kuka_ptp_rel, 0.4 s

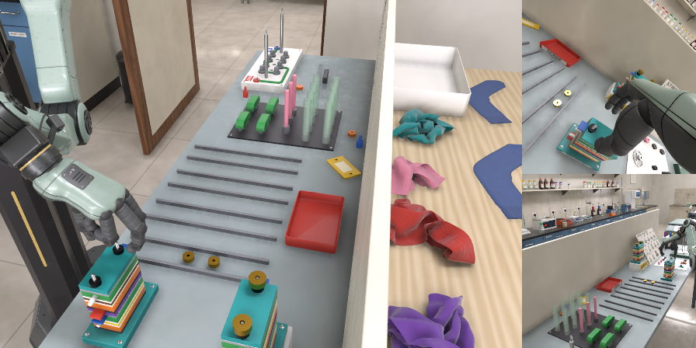R joints 95 21 106 35 -105 -49, 154 -523 195, 2 -1 -100, 86 -51 2, 66, tips 19 13 148, 31 98 150, 8 98 150, -13 49 79. Torso joints 681. Base. Camera 263 -1124 731, 21 78 -59, 96 -27 -1

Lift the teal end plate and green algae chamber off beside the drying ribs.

PTP_REL {A1 1.28, A2 1.16, A3 -1.93, A4 0.42, A5 0.03, A6 -1.32}
GRIP(66.2)
